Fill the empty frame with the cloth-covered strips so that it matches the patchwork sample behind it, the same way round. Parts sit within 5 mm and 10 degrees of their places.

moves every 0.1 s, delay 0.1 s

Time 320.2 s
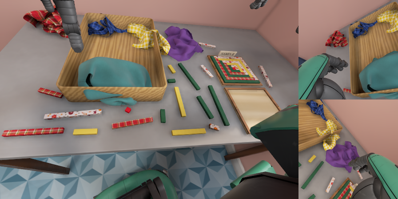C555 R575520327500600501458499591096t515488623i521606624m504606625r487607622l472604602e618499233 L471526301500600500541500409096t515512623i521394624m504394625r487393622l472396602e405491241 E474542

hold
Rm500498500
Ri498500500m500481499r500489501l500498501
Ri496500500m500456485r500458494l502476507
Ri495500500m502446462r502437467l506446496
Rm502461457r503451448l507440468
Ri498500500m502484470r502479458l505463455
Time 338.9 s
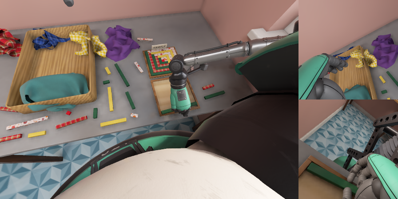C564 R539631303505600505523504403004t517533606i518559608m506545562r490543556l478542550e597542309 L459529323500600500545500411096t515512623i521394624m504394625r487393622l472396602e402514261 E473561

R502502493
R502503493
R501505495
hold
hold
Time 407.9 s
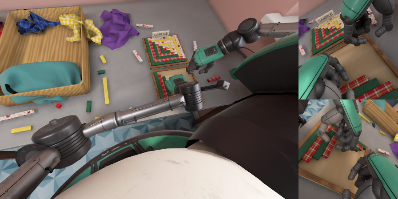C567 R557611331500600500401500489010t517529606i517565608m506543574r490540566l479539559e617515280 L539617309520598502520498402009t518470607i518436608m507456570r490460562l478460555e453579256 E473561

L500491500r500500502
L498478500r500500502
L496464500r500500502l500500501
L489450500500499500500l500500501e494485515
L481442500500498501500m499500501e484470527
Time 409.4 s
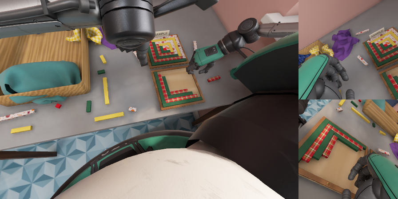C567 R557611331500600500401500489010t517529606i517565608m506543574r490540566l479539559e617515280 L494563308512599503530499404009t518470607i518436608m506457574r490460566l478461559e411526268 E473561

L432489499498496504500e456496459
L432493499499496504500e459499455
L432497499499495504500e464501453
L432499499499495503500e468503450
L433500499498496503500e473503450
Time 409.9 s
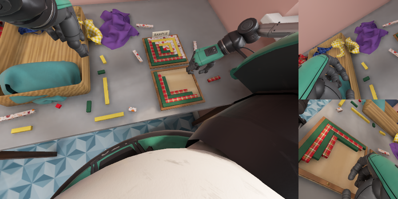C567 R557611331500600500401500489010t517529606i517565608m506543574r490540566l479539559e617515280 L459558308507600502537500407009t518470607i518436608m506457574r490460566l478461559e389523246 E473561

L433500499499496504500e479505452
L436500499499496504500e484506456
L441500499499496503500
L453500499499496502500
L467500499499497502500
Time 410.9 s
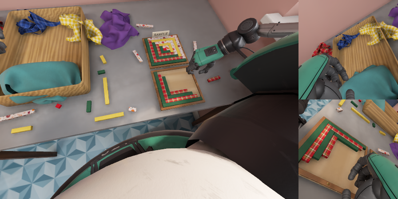C567 R557611331500600500401500489010t517529606i517565608m506543574r490540566l479539559e617515280 L417558307500600500546500411009t518470607i518436608m506457574r490460566l478461559e377526218 E473561

hold
R507491500498511500500
R514484500495521500500
R517485500494524500500
R514493499494520500500
R508498499496512500500
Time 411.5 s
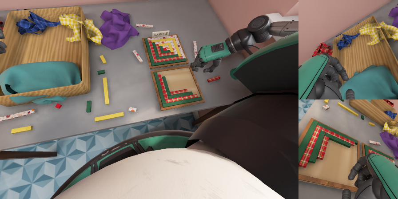C566 R561607331499600494401500511010t517529606i517565608m506543574r490540566l479539559e618511274 L417558307500600500546500411009t518470607i518436608m506457574r490460566l478461559e377526218 E473561

hold
R500500501500501500500
hold
R500500500
R500501499 L500496499e501505501
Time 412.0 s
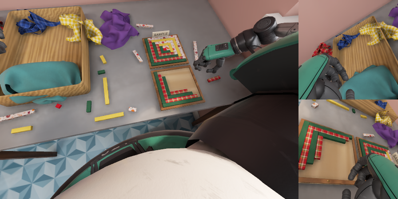C567 R563606330498600491403500522010t517529606i517565608m506543574r490540566l479539559e618509273 L417558307500600500546500411009t518470607i518436608m506457574r490460566l478461559e377526218 E473561

Re500496505 L500491499501500500500e502509502
Re501494507 L500487500e504508503
Re501493508 L500484500e506504503
Re501493508 L501482500e507501503
Re501493508 L500483499e507500503
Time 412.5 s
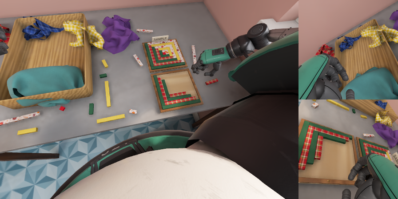C565 R562612332498600491403500522010t517529606i517565608m506543574r490540566l479539559e617513277 L416558309500600501546501411009t518470607i518436608m506457574r490460566l478461559e378535221 E473561

R500500500e500493507 L500485500e507501503
Re500494505 L500488500e507503504
R500499500e500495503 L500492501e507507505
Le506511505
hold
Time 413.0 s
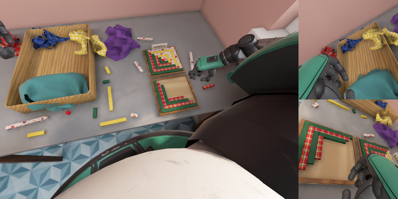C564 R561620335498600491402500522010t517529606i517565608m506543574r490540566l479539559e616518282 L415559312500600501546500411009t518470607i518436608m506457574r490460566l478461559e380544224 E473561

hold
R500499500
hold
hold
Re502503496 L499499499499500500500
hold
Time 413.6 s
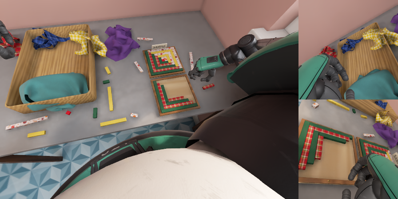C564 R561620335498600491402500522010t517529606i517565608m506543574r490540566l479539559e616517282 L415559311500600501546501411009t518470607i518436608m506457574r490460566l478461559e381546225 E473561

Re503509494 L500499500
Re504511491
Re504511491
Re503511492
Re503510492
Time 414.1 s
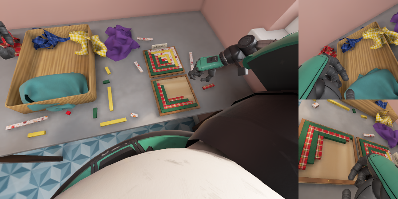C564 R561620335498600491403500522010t517529606i517565608m506543574r490540566l479539559e618522279 L415559311500600500546500411009t518470607i518436608m506457574r490460566l478461559e381546225 E473561

R500500500e503510492
Re503511491
Re502512493
Re502511493
hold
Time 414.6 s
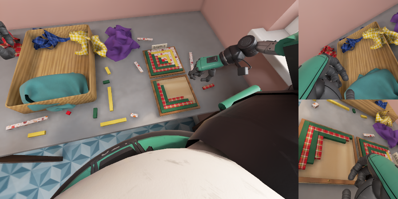C564 R561620335498600491403500522010t517529606i517565608m506543574r490540566l479539559e619528275 L415559311500600500546500411009t518470607i518436608m506457574r490460566l478461559e381546225 E473561

L500500500
hold
hold
R508500500497512501500
R518500500493525502500
R527500499490538504500
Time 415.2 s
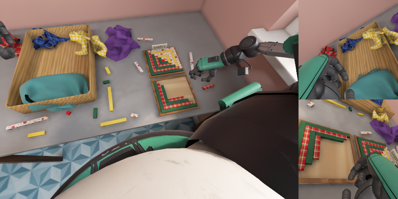C564 R563621335496599488405500533010t517529606i517565608m506543574r490540566l479539559e619529273 L415559311500600500546500411009t518470607i518436608m506457574r490460566l478461559e381545225 E473561

R532501499489545506500
R533506498490547508500e503498468
R531513498492543509500
R523520498495532507500
R515522498497520504500
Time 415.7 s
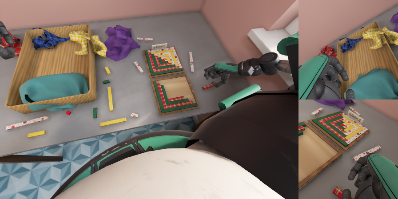C564 R577624334471594483453501588010t517529606i517565608m506543574r490540566l479539559e621527259 L415559311500600500546500411009t518470607i518436608m506457574r490460566l478461559e381545225 E473561

R507516499499510502500
hold
hold
hold
hold
R499505501
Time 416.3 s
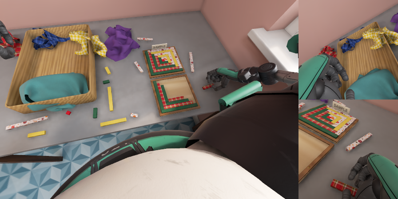C564 R580629334466593486464501593010t517529606i517565608m506543574r490540566l479539559e621530257 L415559311500600500546500411009t518470607i518436608m506457574r490460566l478461559e381545225 E473561

R499510501
R499510501500499501500
R500507500t500503500i500497499
R500504500500500500500t500505500i501494499
Ri501495500
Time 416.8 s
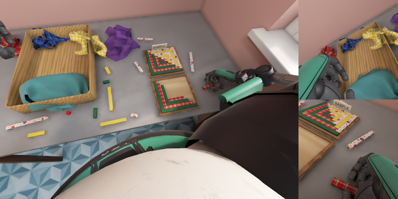C564 R579633334465593485463501593009t517530606i518564608m506543574r490540566l479539559e621533258 L415559311500600500546500411009t518470607i518436608m506457574r490460566l478461559e381545225 E473561

R500500500i501495500
Rt500497500i500499500
Rt500500498i500498498m500500499r500500499l500500499
Rt501503497i501496497m500500497r500500497l500500497
Rt501506497i501494497
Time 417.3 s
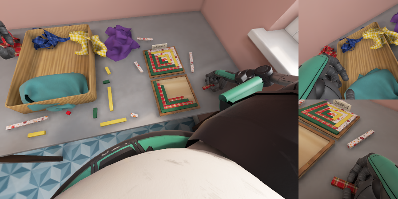C564 R580633334466593485464501593004t517532606i518559608m506543574r490540566l479539559e621533258 L415559311500600500546500411009t518470607i518436608m506457574r490460566l478461559e381545225 E473561

Rt500506498m500500497r500500497l501500497
Rm500500497r500500497
R500496500m500500497l501501498
R498492500500499500500m500500497r500500497l500501498
R493482499500495500500
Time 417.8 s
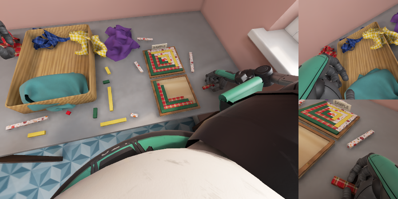C564 R580633334466593485464501593003t518533606i518559608m506543569r490540561l479540555e621533258 L415559311500600500546500411009t518470607i518436608m506457574r490460566l478461559e381545225 E473561

R484473498500488500500m500500497r500501497l500500498
R467472495500475501500
R451478493499463501500m500500497r500501498l500501498
R442488492499456501500
R440495491499454500500m500501498r500501498
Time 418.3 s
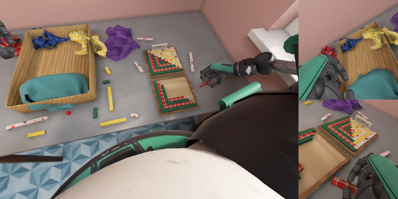C564 R567622332472593475436501577003t518533607i518559608m506543565r490541558l478541552e621529263 L415559312500600500546500411009t518470607i518436608m506457574r490460566l478461559e381545226 E473561

R440499491499454500500
R440500490499455501500
R442504489499457501500
R448509490500461501500
R461514492500471501500
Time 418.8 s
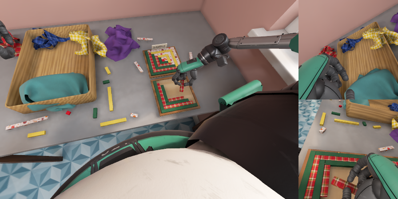C564 R538621326498592462400501508004t518533607i518559608m506544563r490542556l478541551e610530296 L415559311500600500546500411009t518470607i518436608m506457574r490460566l478461559e381545225 E473561

R475516495500482501500e472511529
R489511497500492500500
hold
hold
hold
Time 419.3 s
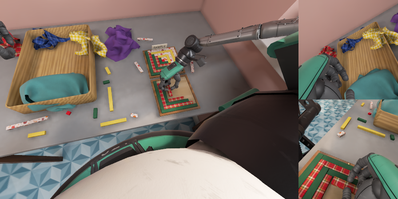C564 R527627324510592463403501477004t518533607i518559608m506544563r490542556l478541551e597534311 L415559312500600500546500411009t518470607i518436608m506457574r490460566l478461559e381546225 E473561

R500504500501500501500
R500509500
R500510500501500500500
R500507500
R498503497
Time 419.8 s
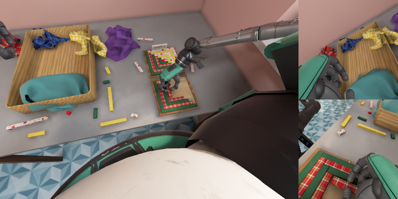C564 R527629324509593464403501478004t518533607i518559608m506544563r490542556l478541551e597535311 L415559312500600500546500411009t518470607i518436608m506457574r490460566l478461559e381546225 E473561

R496500494t500504498i501495498r500501500
R496499495t500501499i500498499
Rt500499500i500501500r500499500
Rt500498500i500502500r500499500
R500499500t500497501i500503500
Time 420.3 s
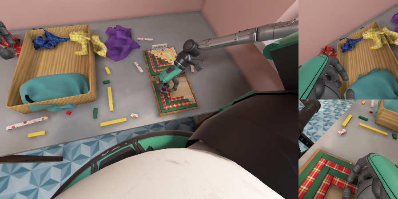C564 R525631323509593464403501478004t518533606i518559608m506544563r490542556l478541551e597535311 L415559312500600500546500411009t518470607i518436608m506457574r490460566l478461559e381545225 E473561

Rt500498500i499504500m500499504r500499502l500499502
Rm500499507r500499506l500499503
Rm500499507
Rm500500506l501499505
R500499499m500500504r500500502
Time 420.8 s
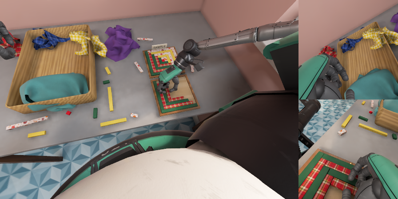C564 R525631323509593464403501478009t518530606i518564608m506543569r490541561l478540554e597535311 L415559312500600500546500411009t518470607i518436608m506457574r490460566l478461559e381546225 E473561

R500496499r500500502l501499504
R498492499500499500500m500500502r500500502l500500502
R490484497500490500500r500500502
R479479494501479501500r500500502l500500501
R465481490502466501500e462499529
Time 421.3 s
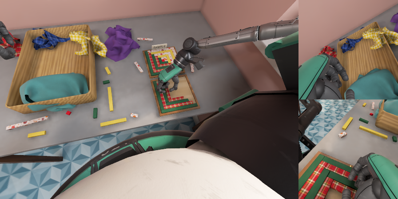C564 R524627322511593465404501473009t518530606i518564608m506543574r490541565l479539559e596534312 L415559312500600500546500411009t518470607i518436608m506457574r490460566l478461559e381546225 E473561

R456489486502457501500e443501537
R452495484502451502500e429504537
R451498483502450503500e424507529
R452499482501451503500e421507520
R453499481501451503500e420508510
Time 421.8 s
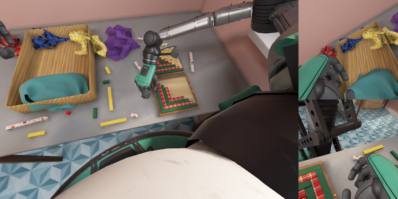C564 R504622316528595484448501415009t518530606i518564608m506543574r490541566l479539560e568535327 L415559311500600500546500411009t518470607i518436608m506457574r490460566l478461559e381545225 E473561

R453499482501451503500e420506501
R453500482500451503500e421507492
R454500482499451503500e425505485
R454499482499450503500e430504478
R455499483499450504500e435502473
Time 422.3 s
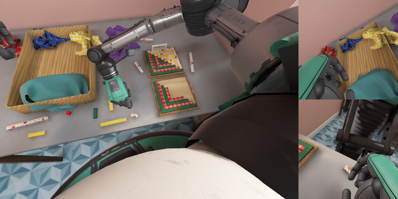C564 R480622308526596509531500405009t518530606i518564608m506543574r490541566l479539560e528539327 L415560312500600500546500411009t518470607i518436608m506457574r490460566l478461559e381546225 E473561

R455499482498451503500e444507468
R455500483497451503500e455518466
R455501483497451502500e465528464
R458505484498453502500e472530464
R462510486498457502500e478526466
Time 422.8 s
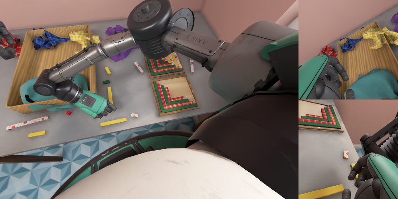C564 R456622300508598519593500463009t518530606i518564608m506543574r490541566l479539560e502546311 L415559312500600500546500411009t518470607i518436608m506457574r490460566l478461559e381546225 E473561

R471516490499468501500e485521472
R482519494500479501500e491517479
R492514498500490501500e497511489
R498505501500496501500
R500501501
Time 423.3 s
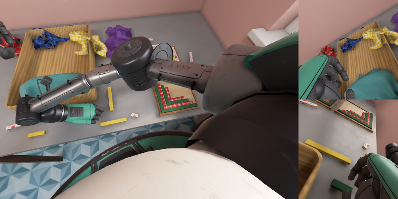C564 R443629295498598518599500512009t518530606i518564608m506543574r490541566l479539560e494555298 L415559312500600500546500411009t518470607i518436608m506457574r490460566l478461559e381545225 E473561

hold
R500501500
R502506501501501501500
R503511502501501502500e505508500
R502510502501500502500e505510499
